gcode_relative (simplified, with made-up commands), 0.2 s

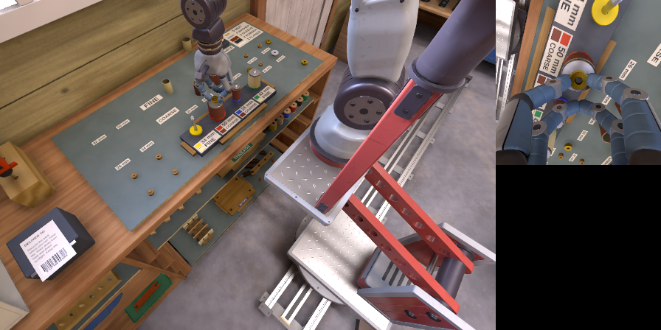R 652 117 934, 0 0 -100, 90 43 0, 16, tips 18 -15 146, 18 17 146, -18 5 142, -18 -4 142. Base. Camera 228 465 1444, 32 -38 -87, -75 -66 1

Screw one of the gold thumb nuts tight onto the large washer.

G91 G1 X-8.0 Y-1.2 Z0.1 A-0.1 B0.0 C-24.0 S1.2
